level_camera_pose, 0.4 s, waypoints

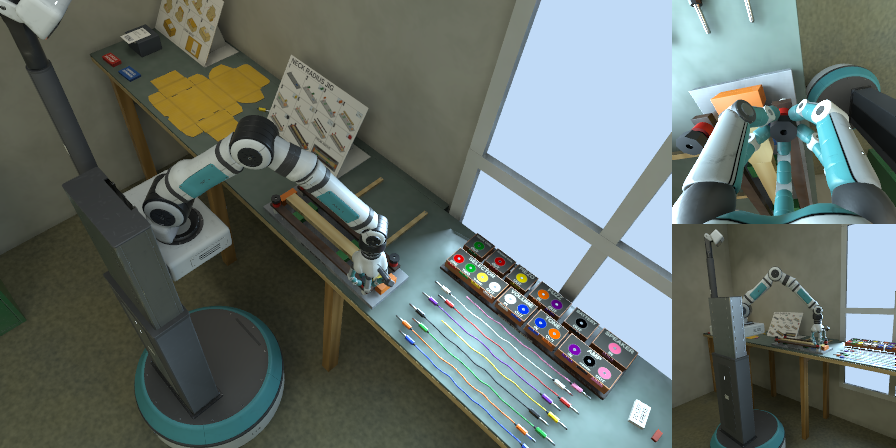R 141 1360 864, 0 100 0, -93 0 38, 30, tips 0 -22 147, 22 -7 146, 14 18 147, -14 19 147, -23 -7 147. Base. Camera 1446, 3 78 62, 100 -3 0
R535840466500600500407500538030t500500500i500500500m500500500r500500500l500500500 B500500500

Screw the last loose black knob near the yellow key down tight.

R535840466500600500459500591011t500520488i473509483m482476481r517477482l529510482
